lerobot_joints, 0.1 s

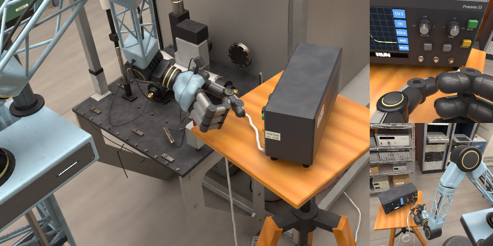R joints -59 44 32 129 68 -83 70, 336 561 69, 88 28 -38, 30 -95 0, 0, tips 0 0 176, 30 14 132, 0 15 132, -30 14 132. Torso joints 582. Camera 966 -169 854, -58 50 -64, 73 68 -12
{"j1.pos": -58.6, "j2.pos": 43.9, "j3.pos": 31.8, "j4.pos": 129.2, "j5.pos": 67.9, "j6.pos": -82.9, "j7.pos": 70.3, "grip.pos": 0, "thumb_x.pos": 0.0, "thumb_y.pos": -0.4, "thumb_z.pos": 175.8, "index_x.pos": 30.3, "index_y.pos": 14.2, "index_z.pos": 132.3, "middle_x.pos": 0.0, "middle_y.pos": 14.7, "middle_z.pos": 132.1, "ring_x.pos": -30.3, "ring_y.pos": 14.2, "ring_z.pos": 132.3, "t1.pos": 582.0}

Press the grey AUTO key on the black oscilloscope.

{"j1.pos": -58.3, "j2.pos": 43.7, "j3.pos": 31.7, "j4.pos": 129.0, "j5.pos": 67.8, "j6.pos": -82.6, "j7.pos": 69.9, "grip.pos": 0, "thumb_x.pos": 0.0, "thumb_y.pos": -0.3, "thumb_z.pos": 175.8, "index_x.pos": 30.3, "index_y.pos": 14.3, "index_z.pos": 132.4, "middle_x.pos": 0.0, "middle_y.pos": 14.9, "middle_z.pos": 132.5, "ring_x.pos": -30.3, "ring_y.pos": 14.3, "ring_z.pos": 132.4, "t1.pos": 582.1}
